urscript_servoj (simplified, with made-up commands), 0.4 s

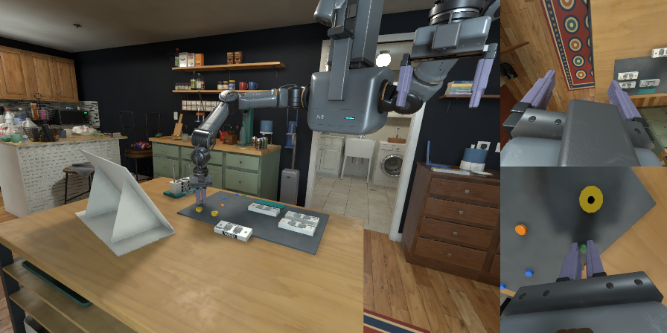R joints 86 46 -125 75 -53 6 -125, 512 -402 28, 0 0 -100, 92 -39 0, 14. L joints 141 32 -143 76 -83 44 117, 542 374 470, 0 0 -100, 0 -100 0, 94. Torso joints 777. Base. Camera 1086 425 432, -72 -66 -23, -68 73 5
right: servoj([1.4948, 0.8021, -2.1774, 1.3089, -0.9198, 0.1069, -2.1841])
right: rq_move(217)
left: servoj([2.4651, 0.5609, -2.4901, 1.3305, -1.4544, 0.7753, 2.0349])
left: rq_move(0)
set_torso([0.777])
set_base([0.000, 0.000, 0.0000])

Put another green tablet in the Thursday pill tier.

right: servoj([1.5715, 0.8434, -2.1868, 1.5321, -0.9580, 0.0210, -2.0975])
right: rq_move(221)
set_base([0.000, 0.000, -0.0001])
